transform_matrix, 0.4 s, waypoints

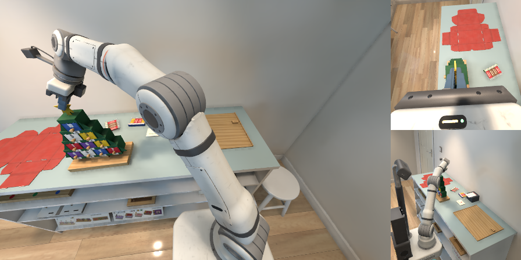R 448 578 322, -3 62 -79, 100 5 1, 4. Base. Camera 5 142 584, 72 -7 -69, -9 -100 0
matrix: -0.045 0.999 -0.028 0.448 0.785 0.053 0.617 0.578 0.618 0.006 -0.786 0.322; gripper: 0.004
base: 0.000 0.000 0.000

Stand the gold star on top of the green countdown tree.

matrix: -0.051 0.998 -0.034 0.448 0.785 0.061 0.617 0.578 0.617 0.005 -0.787 0.316; gripper: 0.000
